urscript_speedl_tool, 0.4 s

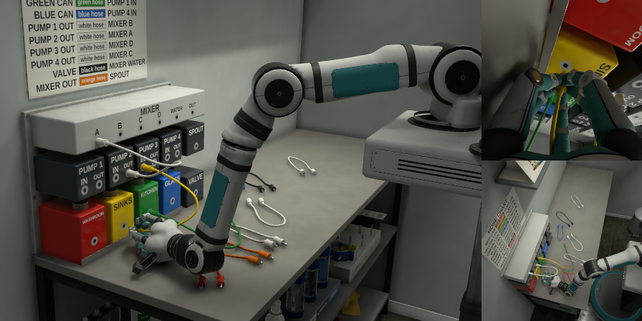R -238 590 1310, -70 8 71, 33 -84 42, 10, tips 0 -13 145, 12 -3 146, 7 10 146, -8 12 146, -14 -5 145. Base. Camera 641, 1 29 96, 100 -3 0

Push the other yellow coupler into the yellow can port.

speedl(in_tool([0.003, -0.002, 0.020, -0.01, 0.06, 0.00]), a=5)
rq_move(223)
set_thumb([0.000, 0.000, 0.000])
set_index([0.000, 0.000, 0.000])
set_middle([0.000, 0.000, 0.000])
set_ring([0.000, 0.000, 0.000])
set_little([0.000, 0.000, 0.000])
set_base([0.000, 0.000, 0.000])
